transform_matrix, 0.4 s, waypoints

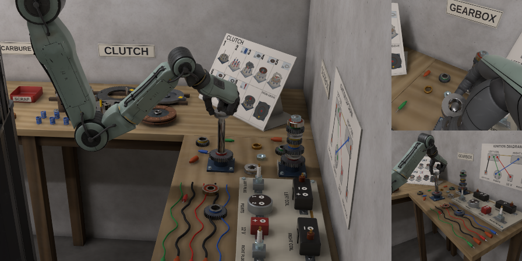R 589 75 1081, 5 41 -91, 99 -12 0, 26, tips 20 25 148, 20 86 150, 8 54 76, -14 52 67. Base. Camera 312 -1552 1786, 11 90 -42, 99 -12 -1
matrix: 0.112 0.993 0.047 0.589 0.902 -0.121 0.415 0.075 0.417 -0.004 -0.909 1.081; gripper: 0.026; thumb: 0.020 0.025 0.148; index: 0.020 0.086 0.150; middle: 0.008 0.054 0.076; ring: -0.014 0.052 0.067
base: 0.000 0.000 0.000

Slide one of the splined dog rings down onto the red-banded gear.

matrix: 0.114 0.992 0.050 0.589 0.902 -0.124 0.414 0.075 0.417 -0.002 -0.909 1.010; gripper: 0.011; thumb: 0.024 0.053 0.141; index: 0.024 0.059 0.143
